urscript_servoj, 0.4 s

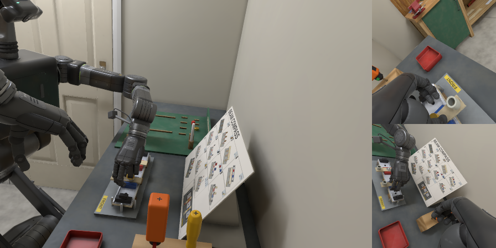R joints 109 57 -69 72 108 -92 -28, 517 -352 312, 0 0 -100, 64 77 0, 64, tips 14 7 124, 21 86 126, 4 87 126, -13 87 122, -27 89 109. L joints 88 14 -83 75 100 -61 -29, 511 -77 74, -1 0 -100, -9 100 0, 31, tips 20 -25 124, 24 -71 125, 6 -71 125, -10 -40 66, -22 -40 59. Torso joints 264. Base. Camera 846 -651 593, -23 87 -43, 94 31 11
servoj([1.8957, 0.9934, -1.2099, 1.2531, 1.8771, -1.6073, -0.4950]) # right
rq_move(84) # right
set_thumb([0.014, 0.007, 0.124]) # right
set_index([0.021, 0.086, 0.126]) # right
set_middle([0.004, 0.087, 0.126]) # right
set_ring([-0.013, 0.087, 0.122]) # right
set_little([-0.027, 0.089, 0.109]) # right
servoj([1.5278, 0.2431, -1.4414, 1.3018, 1.7422, -1.0630, -0.4984]) # left
rq_move(173) # left
set_thumb([0.020, -0.025, 0.124]) # left
set_index([0.024, -0.071, 0.125]) # left
set_middle([0.006, -0.071, 0.125]) # left
set_ring([-0.010, -0.040, 0.066]) # left
set_little([-0.022, -0.040, 0.059]) # left
set_torso([0.264])
set_base([0.000, 0.000, 0.0000])

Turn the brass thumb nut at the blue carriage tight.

servoj([1.8953, 0.9962, -1.2092, 1.2533, 1.8781, -1.6077, -0.4968]) # right
rq_move(85) # right
set_thumb([0.015, 0.007, 0.124]) # right
set_middle([0.004, 0.087, 0.125]) # right
set_ring([-0.013, 0.087, 0.121]) # right
servoj([1.5258, 0.2386, -1.4378, 1.2985, 1.7368, -1.0677, -0.4963]) # left
rq_move(155) # left
set_thumb([0.008, -0.019, 0.124]) # left
set_index([0.024, -0.070, 0.125]) # left
set_base([0.000, 0.000, 0.0011])
